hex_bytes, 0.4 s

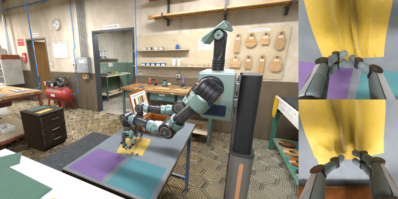R -89 621 1266, -5 100 -5, -94 -3 35, 18, tips 0 -18 145, 12 17 147, -12 17 147. L -153 616 1064, 0 100 8, 93 3 -38, 4, tips 0 11 145, 12 -10 146, -12 -11 146. Base. Camera 1458, 0 24 97, 100 0 0

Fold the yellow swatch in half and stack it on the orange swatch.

87B8F77CA69D7F58C1F7980082D8008007D58018007D58017E77C08088057FC8A8FC580080C7FF8007FF7FA8007FC7F7800800800
